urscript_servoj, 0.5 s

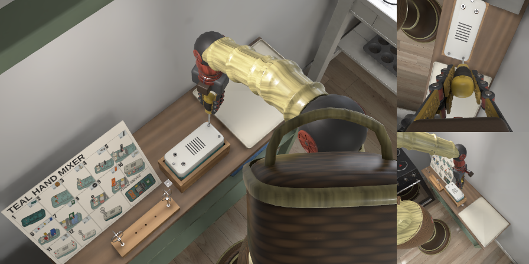R joints -13 0 28 98 -1 54 -118, 529 111 301, 1 -1 -100, 75 66 0, 30. Torso joints 315. Base. Camera -38 339 1439, 39 -13 -91, -33 -94 -1
servoj([-0.2245, 0.0027, 0.4863, 1.7029, -0.0175, 0.9344, -2.0627])
rq_move(197)
set_torso([0.315])
set_base([0.000, 0.000, 0.0000])

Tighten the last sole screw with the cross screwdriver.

servoj([-0.2202, -0.0001, 0.4953, 1.7124, -0.0014, 0.9114, -2.0670])
rq_move(214)
